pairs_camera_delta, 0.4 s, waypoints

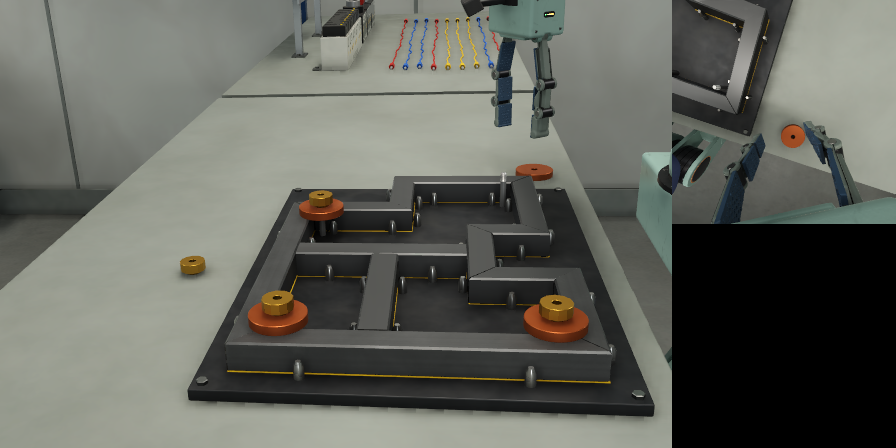R 271 -155 1173, 4 93 36, -46 -30 83, 69. Base. Camera 1251, -5 -93 -37

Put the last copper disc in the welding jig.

position x=+29 y=+14 z=+33 rotation rx=+0.4 ry=-0.8 rz=-0.5 | base forward=+0 left=+0 turn_left=+0.0
